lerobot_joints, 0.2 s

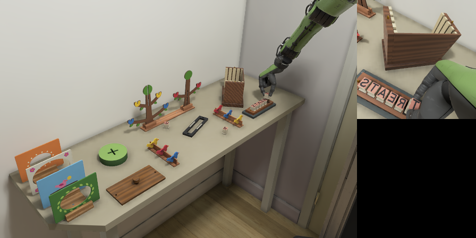R joints -55 41 32 28 121, -149 -596 63, 14 31 -94, 15 -94 -29, 8, tips 16 30 124, 16 61 126, 6 45 62, -10 43 56. Torso joints 899. Base. Camera 1010 310 818, -50 -68 -54, -81 58 2
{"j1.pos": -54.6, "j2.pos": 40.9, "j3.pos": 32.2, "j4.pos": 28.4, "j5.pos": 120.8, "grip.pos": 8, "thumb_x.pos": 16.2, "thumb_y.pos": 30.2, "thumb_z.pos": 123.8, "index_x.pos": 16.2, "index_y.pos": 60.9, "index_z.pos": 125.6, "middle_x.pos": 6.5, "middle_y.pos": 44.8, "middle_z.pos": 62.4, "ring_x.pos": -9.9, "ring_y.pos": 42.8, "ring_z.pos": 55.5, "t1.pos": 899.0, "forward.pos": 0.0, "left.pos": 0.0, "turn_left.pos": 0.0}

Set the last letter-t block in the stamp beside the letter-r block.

{"j1.pos": -50.3, "j2.pos": 39.3, "j3.pos": 26.3, "j4.pos": 30.6, "j5.pos": 117.4, "grip.pos": 0, "thumb_x.pos": 17.0, "thumb_y.pos": 42.6, "thumb_z.pos": 120.5, "index_x.pos": 18.1, "index_y.pos": 46.4, "index_z.pos": 120.7, "middle_x.pos": 6.5, "middle_y.pos": 44.9, "middle_z.pos": 62.4, "ring_x.pos": -9.9, "ring_y.pos": 42.8, "ring_z.pos": 55.4, "t1.pos": 899.0, "forward.pos": 0.0, "left.pos": 0.0, "turn_left.pos": 0.0}
